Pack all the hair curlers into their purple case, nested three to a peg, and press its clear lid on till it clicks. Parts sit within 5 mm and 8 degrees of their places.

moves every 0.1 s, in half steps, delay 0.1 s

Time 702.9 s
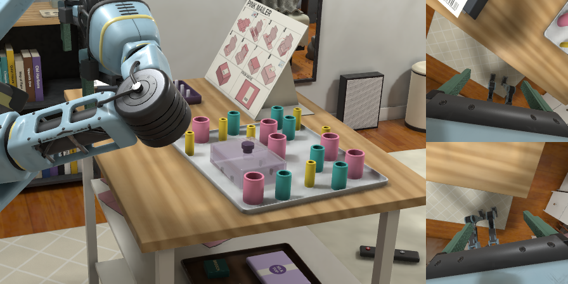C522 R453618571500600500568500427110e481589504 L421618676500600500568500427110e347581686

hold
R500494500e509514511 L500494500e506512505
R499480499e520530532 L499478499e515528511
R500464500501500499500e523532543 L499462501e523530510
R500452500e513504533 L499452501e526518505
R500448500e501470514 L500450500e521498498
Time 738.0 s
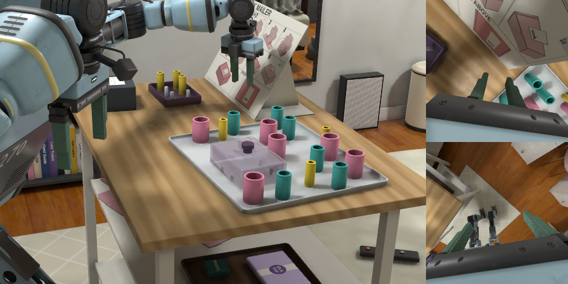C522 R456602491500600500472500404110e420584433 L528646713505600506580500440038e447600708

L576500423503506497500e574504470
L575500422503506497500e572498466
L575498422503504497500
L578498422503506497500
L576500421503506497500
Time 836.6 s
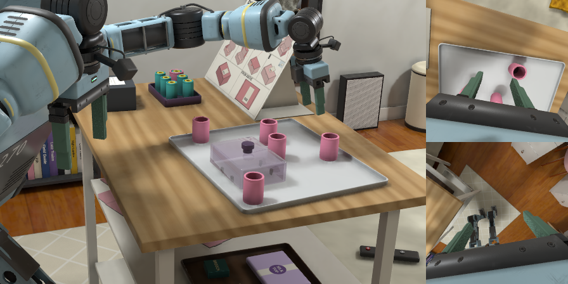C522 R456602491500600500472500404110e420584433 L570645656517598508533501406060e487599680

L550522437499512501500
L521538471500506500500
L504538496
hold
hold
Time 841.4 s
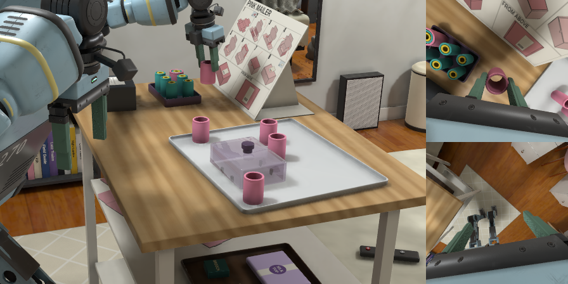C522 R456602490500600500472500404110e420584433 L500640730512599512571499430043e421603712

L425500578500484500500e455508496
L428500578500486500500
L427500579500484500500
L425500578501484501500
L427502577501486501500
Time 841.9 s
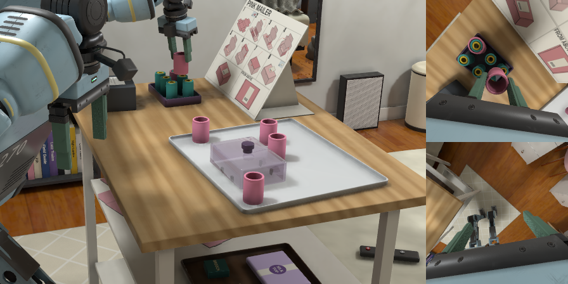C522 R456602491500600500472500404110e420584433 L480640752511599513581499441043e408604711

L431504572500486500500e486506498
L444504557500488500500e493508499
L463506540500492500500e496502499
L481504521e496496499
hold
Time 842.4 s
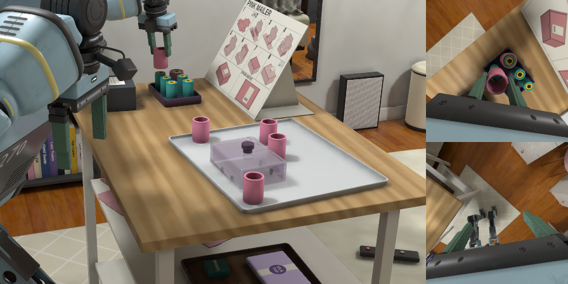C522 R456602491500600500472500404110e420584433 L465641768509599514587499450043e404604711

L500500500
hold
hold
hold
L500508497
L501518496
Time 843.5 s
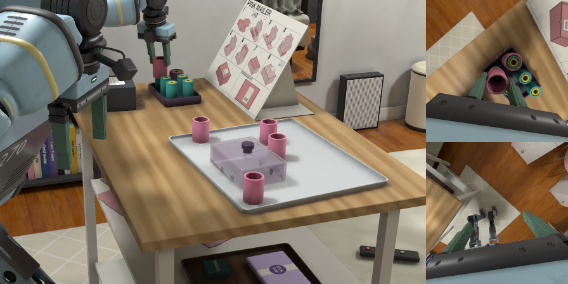C522 R456602491500600500472500404110e420584433 L465650768509599514587500450043e402606710

L500548500
L500538500
L500526500
L500512500
hold
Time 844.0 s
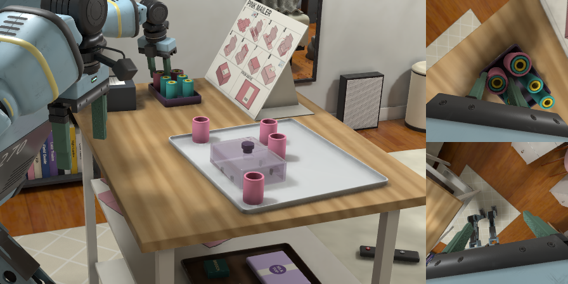C522 R456602491500600500472500404110e420584433 L465661768509599514586499450043e401609710

hold
L500500500500500500513
L500496500
L500476500e500498500
L503458497500500500504e501494501
L518450478e503486500
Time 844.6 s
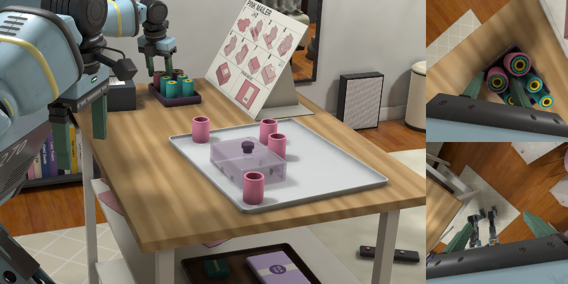C522 R456602491500600500472500404110e420584433 L465658768509599514587499450055e401609710

L535450456499496501500e510486504
L550468437497494503500e517494505
L559490424496494502500
L563500420496494502500
L565500418496494502500
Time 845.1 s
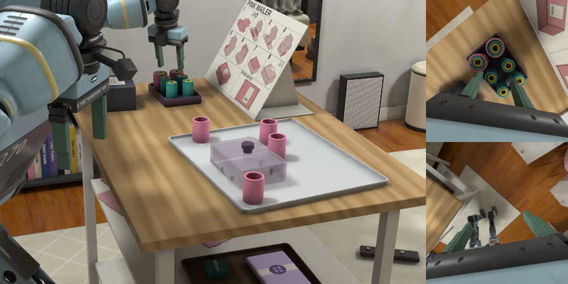C522 R456602490500600500472500404110e420583433 L475649754507599513588500453060e404607711

L566500417496494502500
L563502420496494502500e543502507
L563502420496494502500e547502505
L563500420496494502500e550498505
L565500418496494502500e557494503
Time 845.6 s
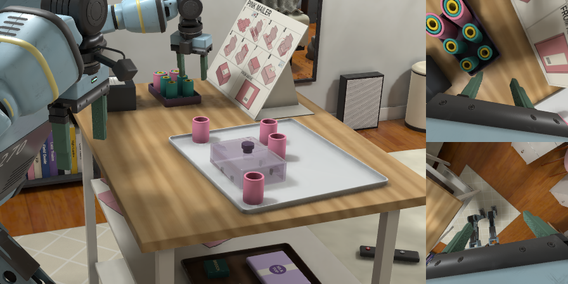C522 R456602491500600500472500404110e420584433 L492649732505599510591500458060e415606712

L565500418496494502500e559492500
L565500418494494500500e564492499
L565500418494494500500
L565500418496494502500
L565500418496494502500
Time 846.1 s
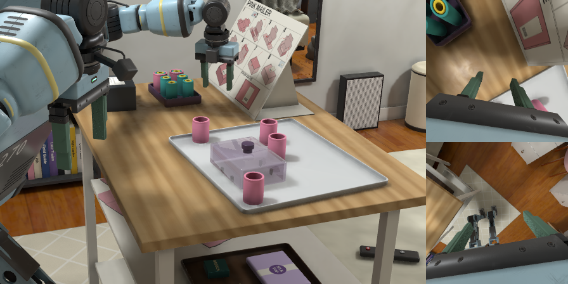C522 R456602491500600500472500404110e420584433 L510649709503600506593499464060e432604712

L563500420497494500500
L563500420496494502500
L563500420496494502500
L565502418496494502500
L563504420494494500500
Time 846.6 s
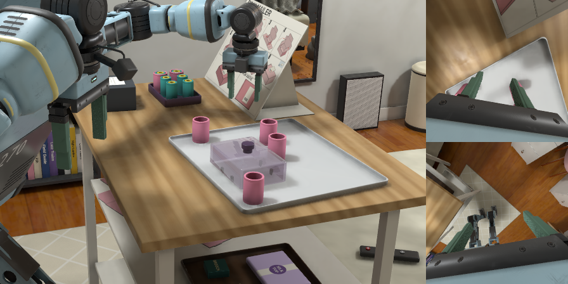C522 R456602491500600500472500404110e420584433 L527649686501600503595500470060e454601706

L559508424496494499500e569490463
L544514443
L528518463500498500500
L512514484
L503504497
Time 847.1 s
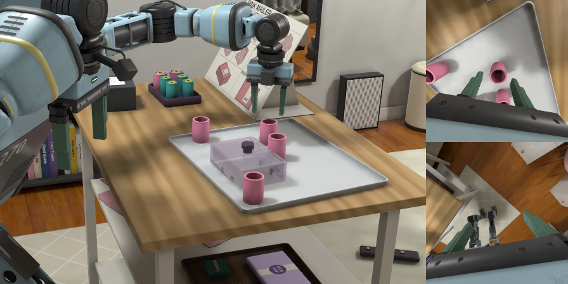C522 R456602490500600500472500404110e420583433 L541652668500600501597500474060e470600697

hold
hold
hold
L500520500497500500500
L501542501497500500493
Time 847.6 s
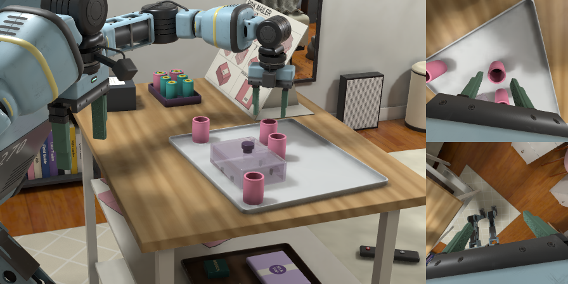C522 R456602490500600500472500404110e419583433 L541653668500600501597500474060e470600697

L500546503
L500538500
L500522500
hold
L500500500
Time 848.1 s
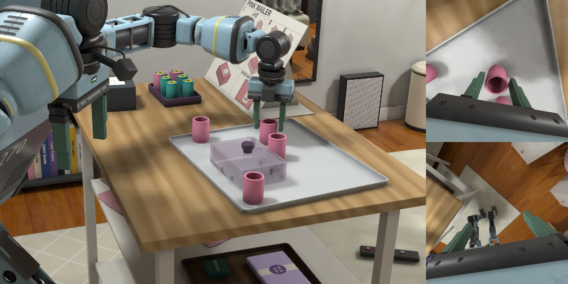C522 R456602491500600500472500404110e419583433 L541663668500600500597500474053e470602697

L500500500500500500488
hold
hold
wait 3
L499478501
L495454506
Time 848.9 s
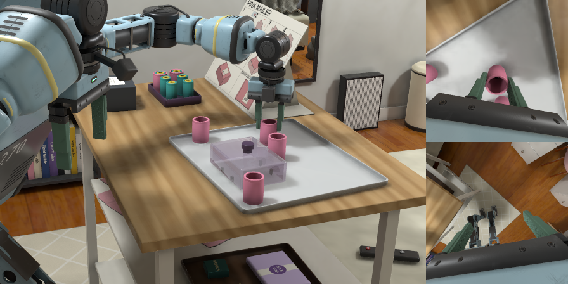C522 R456602491500600500472500404110e419583433 L541663668500600500597500474042e470602697

L485432519
L477420533
L464430554
L453448568
L447468579
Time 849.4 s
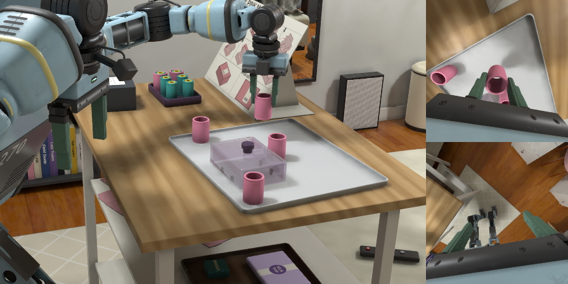C522 R456602490500600500472500404110e419583433 L536645675500600500597500474042e464599701

L445482583
L445494586
L445500586e437512524
L444500584e440516521
Re503502500 L444500584e443516515
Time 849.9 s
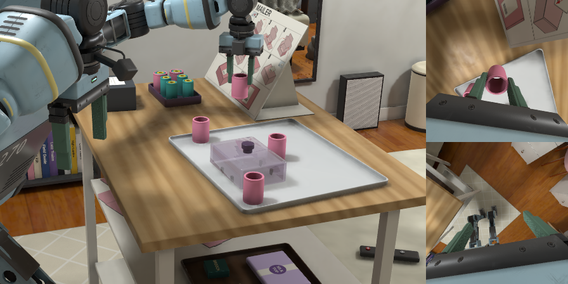C522 R456602490500600500472500404110e420584433 L522641698500600499597500474042e447601708

L444500584
L443502586
L443502586
L445500586
L445500586500500500500
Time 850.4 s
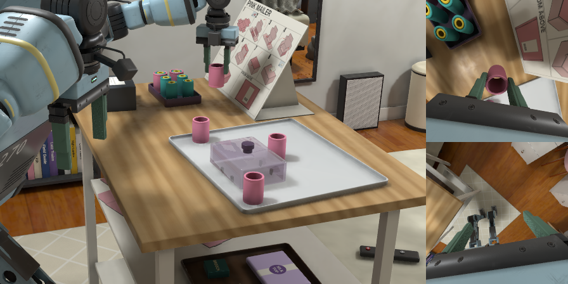C522 R456602491500600500472500404110e420584433 L506641722500600499597500474042e432604712

L444502584e470508503
L444502582e476502500
L444500584e483492501
L447502581e486486501
L448504580e496490502
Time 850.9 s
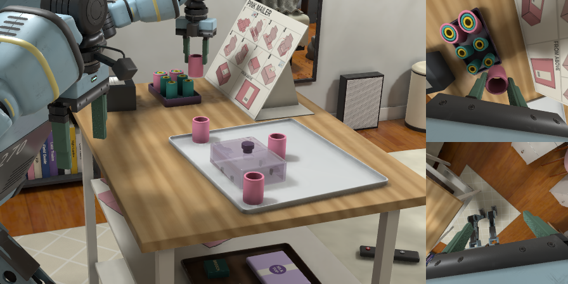C522 R456602491500600500472500404110e420584433 L491641746500600499597500474042e424604712

L460504561e501498501
L473506541
L487504520
hold
hold
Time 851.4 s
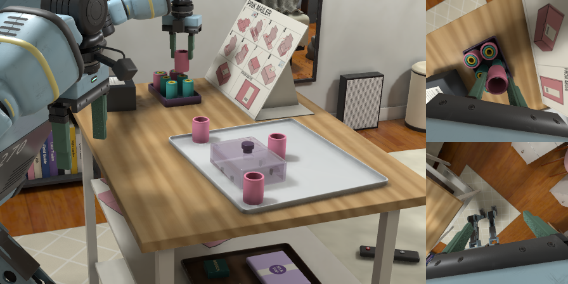C522 R456602491500600500472500404110e420584433 L482642761500600499597500474042e424603712

hold
hold
L503508500
L506518500
L504524498
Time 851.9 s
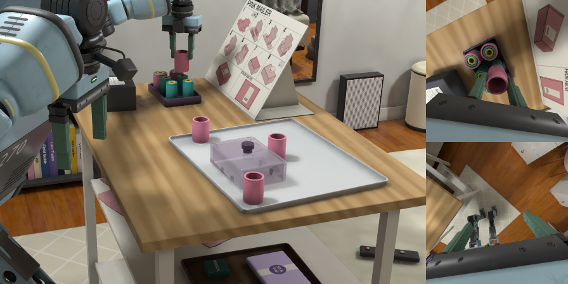C522 R456602490500600500472500404110e420584433 L482642761500600500597500474042e424603712

L501528499
L500538500
L501546501
L501550501
L500548500
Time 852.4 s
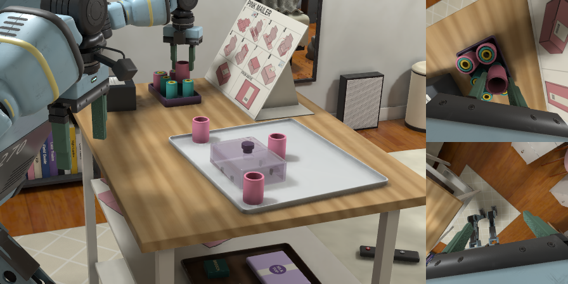C522 R456602491500600500472500404110e420584433 L482652761500600500597500474042e423604712

L500538500
L500526500
L500512500
hold
hold
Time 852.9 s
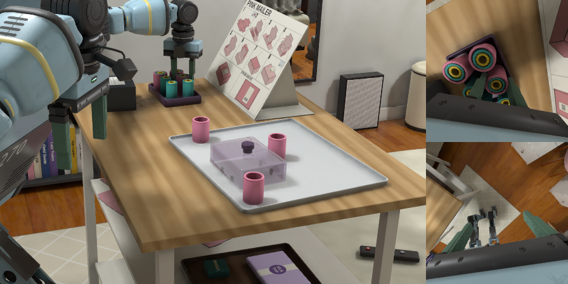C522 R456602491500600500472500404110e420584433 L482661761500600500597500474042e422606712

L500498500500500500513
L500494500
L500476500
L500456497500502500504
L505440483500506500500e497496500
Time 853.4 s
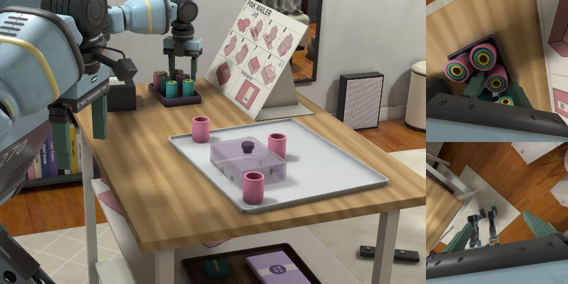C522 R456602491500600500472500404110e420584433 L482659761500600500597500474055e422605712

L508436464500514500500e492498500
L517456434500522500500e483502501
L523484410500528500500
L528498398500530500500
L527500400500530500500
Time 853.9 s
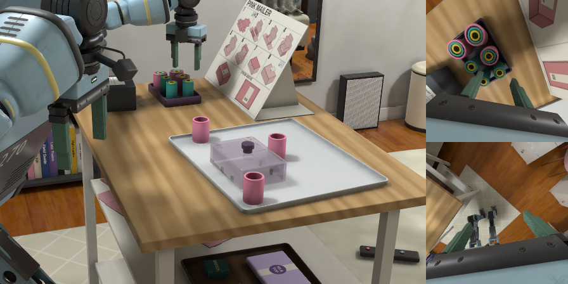C522 R456602491500600500472500404110e420584433 L486646747500600500591500459059e418605712

L528502398499530501500
L528502398499530501500e504506501
L530500397499532499500e513506501
L528500398499532499500e518502501
L528500398500530500500e527498500
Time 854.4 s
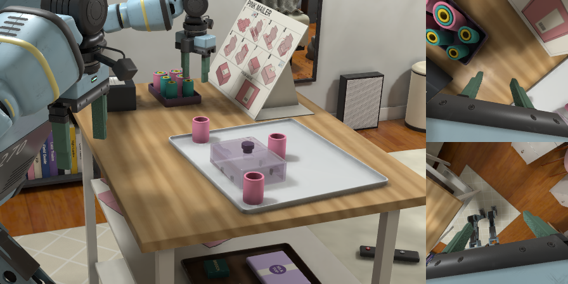C522 R456602491500600500472500404110e420584433 L493646718500600500575500434059e418606712

L528500398500530500500e535496503
L528500398499530501500e541494500
L528500398497530500500e548492498
L528500396499530499500e555492496
L527500397500532500500
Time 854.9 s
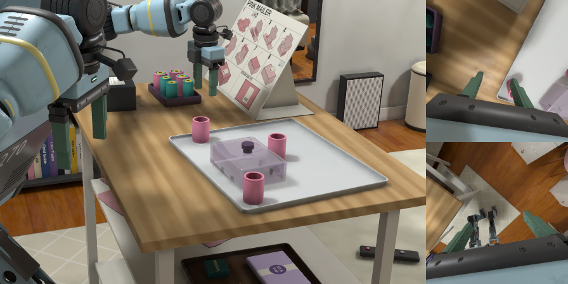C522 R456602491500600500472500404110e420584433 L501646690500600500553500415059e428604712

L528500398500532500500
L528500398500530500500
L530500397500530500500
L530500397499530499500
L528500398497530500500
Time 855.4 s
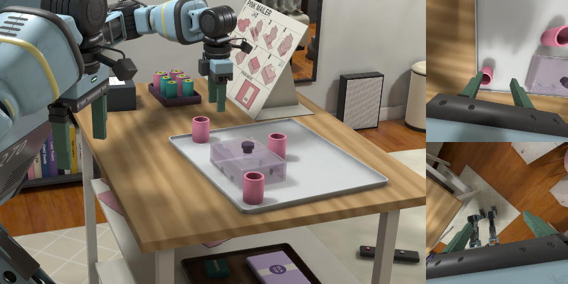C522 R456602491500600500472500404110e420584433 L508646661500600500526500403059e448601708

L527498397499530501500
L527498397500530500500e586484454
L527500397499532499500e581482450
L528500398499532499500
L527500400500530500500
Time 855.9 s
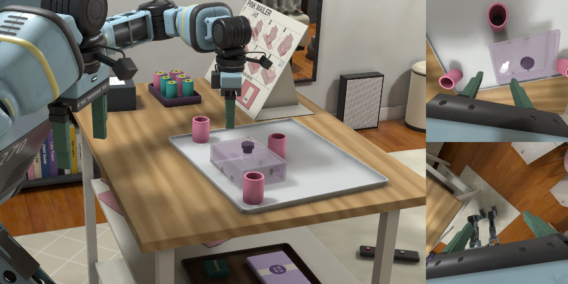C522 R456602491500600500472500404110e420584433 L515646633500600500497500400059e471598696

L527498400500530500500
L526500398500530500500
L528498396499530499500e563488417
L528498398499530499500e553486419
L526502401499530499500
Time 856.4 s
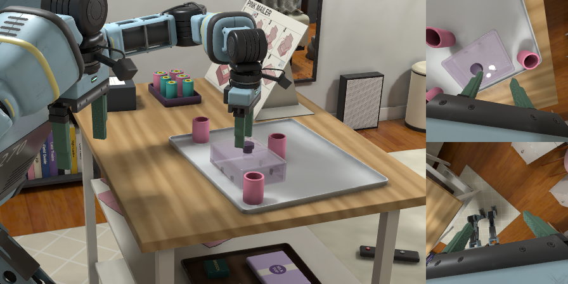C522 R456602491500600500472500404110e420584433 L522646605499600500468500405059e491596675

L523508407500528500500
L516522441500518500500
L506534479
L501526499
L500510500
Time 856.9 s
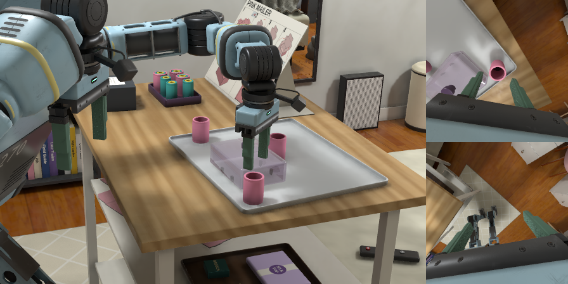C522 R456602490500600500472500404110e420584433 L527651586499600500450500413059e499597658

hold
hold
hold
hold
L499524499
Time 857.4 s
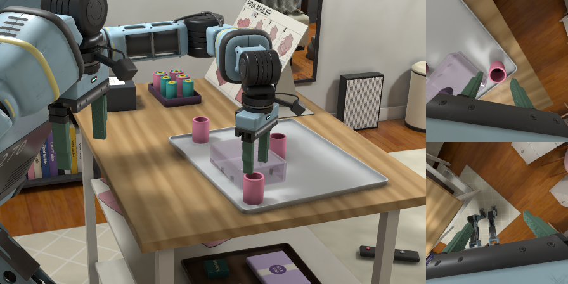C522 R456602491500600500472500404110e420584433 L527652586500600500450499413059e499598658

L499548499501500499494
L499552499
L500542500e500512500
L500524500
hold
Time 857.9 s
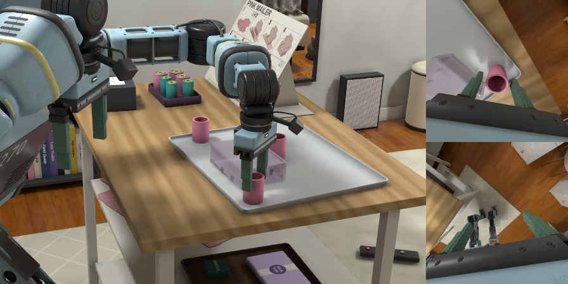C522 R456602491500600500472500404110e420584433 L527663586500600500450500413059e500602657

hold
L500500500500500500488
hold
L500500500500500500497
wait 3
L500476500
